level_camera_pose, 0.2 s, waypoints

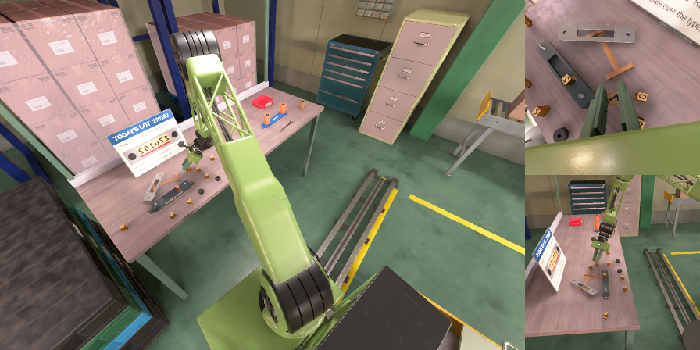R -438 806 804, -64 74 -19, -31 -3 95, 18. Base. Camera 886, 0 73 68, 100 0 0
R391702451436574481469497595018 B500500500

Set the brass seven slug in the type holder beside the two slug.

R388701441439573470454498589010
